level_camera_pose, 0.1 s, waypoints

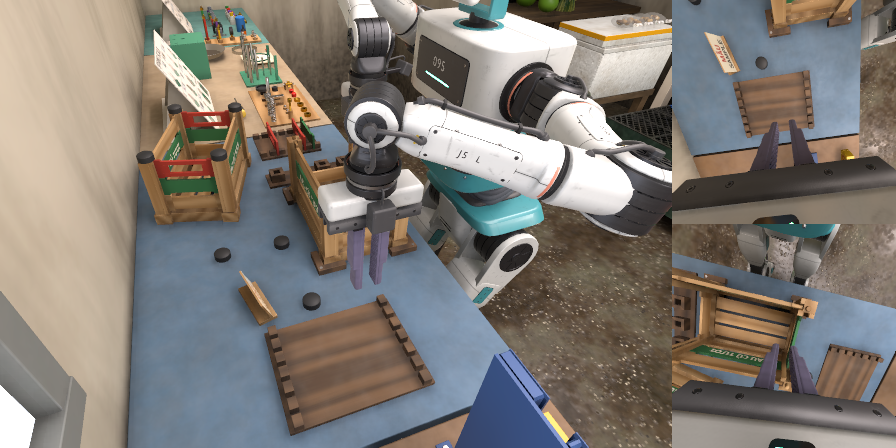R 54 451 728, -1 100 0, 41 0 -91, 20. L 42 452 424, 0 100 -1, 94 0 33, 20. Base. Camera 667, 0 64 77, 100 1 0
R514613432499600500541500409020 L511613356500600499594500533020 B500500500

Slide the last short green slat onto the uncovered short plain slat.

R510610445499600500554500416020 L510613356501600499594499533020
